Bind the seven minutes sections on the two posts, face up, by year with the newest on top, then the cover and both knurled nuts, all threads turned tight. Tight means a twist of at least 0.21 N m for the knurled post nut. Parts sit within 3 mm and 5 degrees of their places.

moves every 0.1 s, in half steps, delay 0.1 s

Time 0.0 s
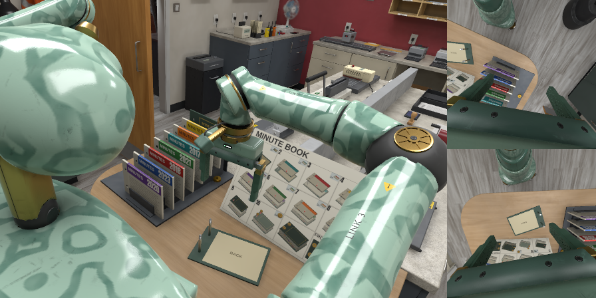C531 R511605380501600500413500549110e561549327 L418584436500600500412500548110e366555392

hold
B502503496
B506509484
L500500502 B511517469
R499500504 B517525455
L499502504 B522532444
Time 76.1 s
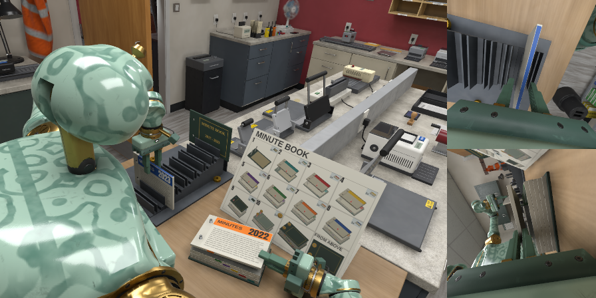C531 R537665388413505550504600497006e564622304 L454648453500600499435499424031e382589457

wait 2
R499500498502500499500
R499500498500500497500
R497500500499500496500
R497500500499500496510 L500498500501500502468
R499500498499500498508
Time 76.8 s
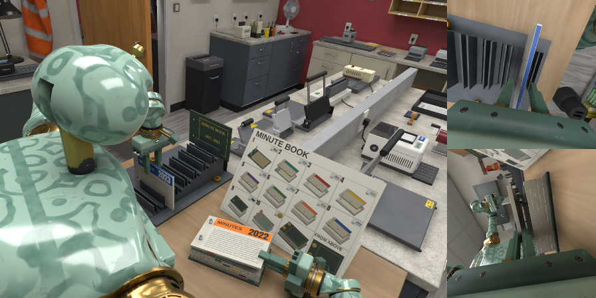C531 R537665388413507550507600497006e564621303 L454648452500600499435499424031e382589457

R500500500
R500500500 L499500498
hold
R507498492
R516498485 L499498498
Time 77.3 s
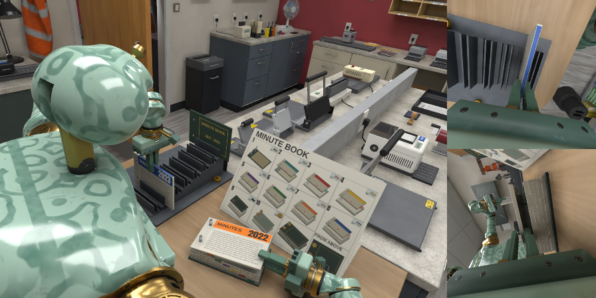C531 R537666388413508549507600496014e564621303 L454648453499600500435499424006e382589457

R529496476 L499488498
R536492471503498498500 L499474498
R528466474514498495500e510478483 L500448500
R512438486526498491500e512468473 L503428498
R492416499538498487500e512468466 L522422479498498501500
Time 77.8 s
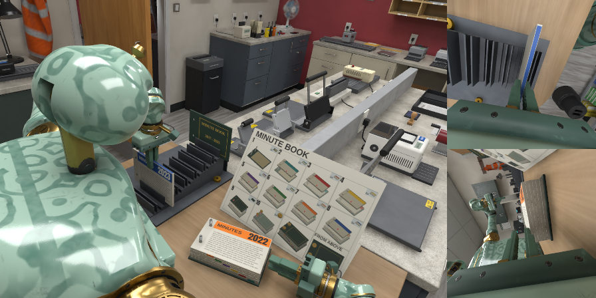C531 R544663382413508549509600500014e565618300 L454642452499600500435499424006e382588457

R479412508544498485500e508476471 L543430455494494502500
R469426516548498484500e504488482 L562442433489488506500
R464448522549498485526e499502496 L568454421484482509500
R459460526549498485500 L570458417481478512500
R455462527548498484500 L571460414478478511500
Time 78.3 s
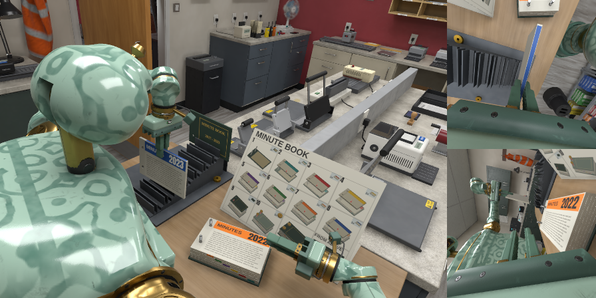C531 R539644385413499549521590538029e567614294 L466626440495600493442491419006e398576461

R456464525548500484500 L571460414478478511500
R456464525548500484500 L571460414480478510500
R455466524548498484500 L577464419482480509500e596476488
R455466524546498485500 L582470426486484508500
R461470522542498486500 L580480440491488504500
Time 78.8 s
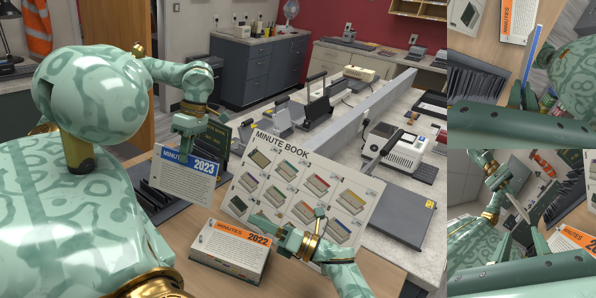C531 R527634392411491545531561573040e566618298 L485616418488596474460471413006e425568461

R469476518534498489500 L572490453494494502500
R477482512524498492500 L556496471
R485490506515500496500 L534500485
R492494503 L515500494499498498500
R496496501502500499460
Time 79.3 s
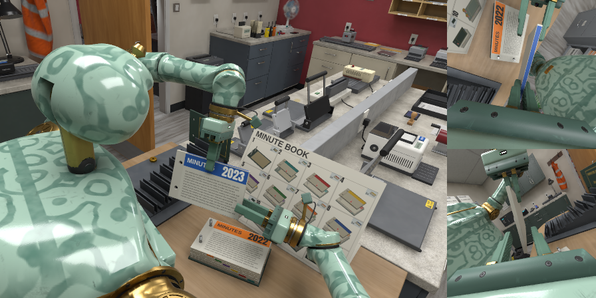C531 R520629396410486541534535587040e564620302 L501613408486594469465466413006e443565456

L500498500
R499500498500500500500
hold
hold
hold
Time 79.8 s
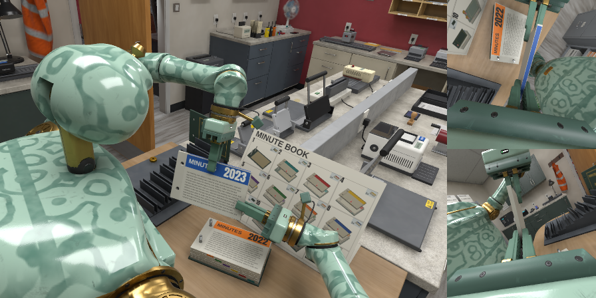C531 R519629396410486541534534587006e564621303 L502613408487594468466466413006e444566456

L500498500500500500525
hold
hold
hold
R502498499
R506504495 L500490503
